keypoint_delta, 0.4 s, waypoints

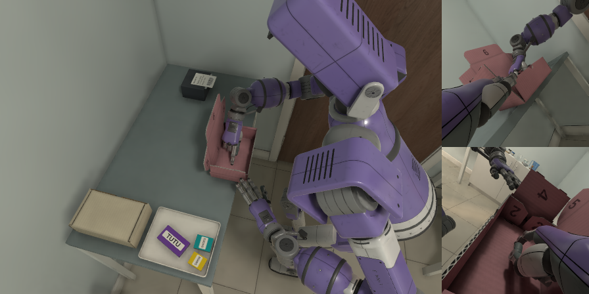R 46 935 619, -2 100 -8, -31 -8 -95, 0, tips 33 78 95, 28 109 121, 5 40 64, -10 38 58. L 113 936 380, -26 83 50, 38 56 -74, 30, tips 55 -104 74, 27 -143 97, 4 -154 102, -18 -145 98. Base. Camera 1670, 0 83 56, 100 1 0

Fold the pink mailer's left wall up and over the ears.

R501510500504500512503502512t501501499i496477505m500500500r500500500 L501487528520499512516493516t500500500i500500500m502498497r500500500 B500500500
